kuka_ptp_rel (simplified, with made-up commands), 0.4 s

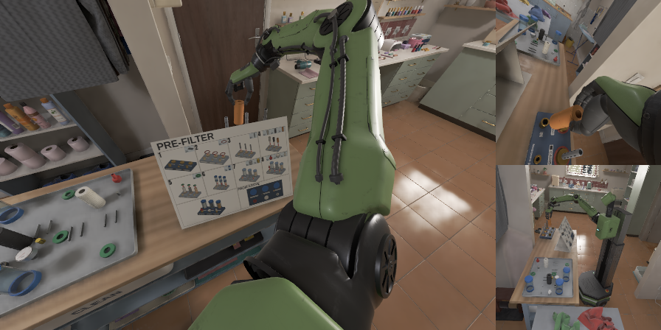R joints -37 125 59 62 97, 532 -501 247, 6 5 -100, 77 64 8, 30, tips 15 25 124, 24 70 125, 6 70 125, -10 43 56. Torso joints 632. Base. Head -49 48. Camera 102 -59 565, 44 -50 -75, -75 -66 0

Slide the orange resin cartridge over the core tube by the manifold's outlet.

PTP_REL {A1 -4.36, A2 -1.01, A3 -12.70, A4 2.10, A5 -0.74}
GRIP(15.4)
SET_base({forward 0.0, left 0.0, turn_left 0.05})
